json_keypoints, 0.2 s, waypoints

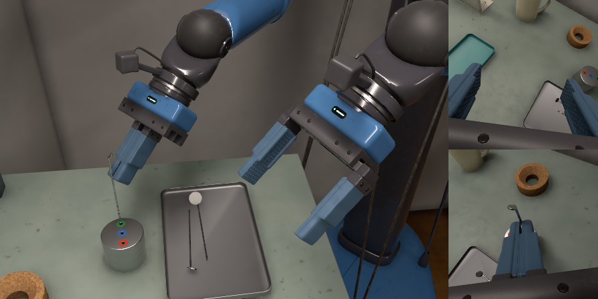R 625 -148 994, 76 -4 -64, -6 -100 0, 1. L 607 96 1079, 72 -26 -64, -34 -94 0, 94. Camera 940 288 1453, -61 -49 -63, -63 78 0
{"right": {"points": [533.4, -142.2, 1071.3, 625.6, -137.0, 994.0, 624.4, -158.0, 994.0]}, "left": {"points": [521.2, 127.8, 1156.5, 588.0, 42.6, 1079.5, 626.9, 149.7, 1079.1]}}

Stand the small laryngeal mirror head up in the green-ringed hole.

{"right": {"points": [533.4, -142.6, 1071.5, 625.6, -137.8, 994.2, 624.4, -157.8, 994.1]}, "left": {"points": [521.0, 127.7, 1156.8, 587.8, 42.5, 1079.8, 626.7, 149.6, 1079.4]}}
